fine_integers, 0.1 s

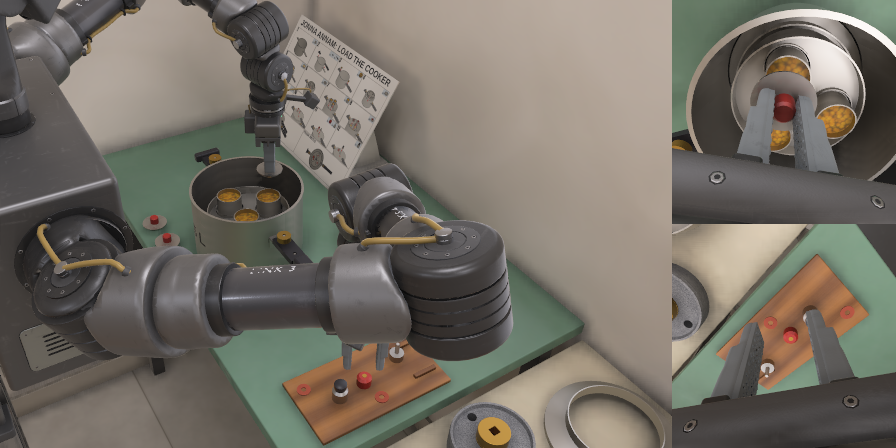R 400 -300 197, 0 0 -100, -85 53 0, 35. L 517 224 191, 1 1 -100, -48 -88 -1, 16. Base. Camera -13 -851 988, 42 66 -62, 85 -52 3
39958,-30023,19690,-15261,27434,-2,3547,51690,22436,19104,-30366,7744,-93,1645,0,0,0

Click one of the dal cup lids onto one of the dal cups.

40017,-29986,19676,-15264,27438,-14,3547,51052,22253,17587,-30429,7865,-35,0,-10,0,-1
